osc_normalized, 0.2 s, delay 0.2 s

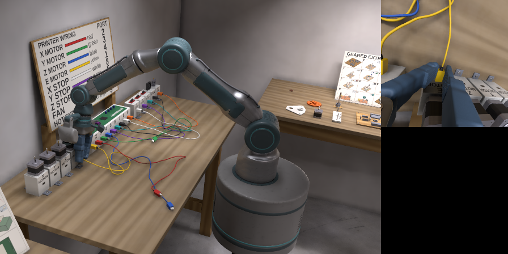R 672 175 883, -1 21 -98, 1 98 21, 15. Base. Camera -114 1342 1701, 26 -86 -43, -94 -33 7

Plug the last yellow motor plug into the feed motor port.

[-0.006, 0.003, 0.004, 0.000, 0.002, 0.011, 0.33, 0.002, 0.000, -0.001]
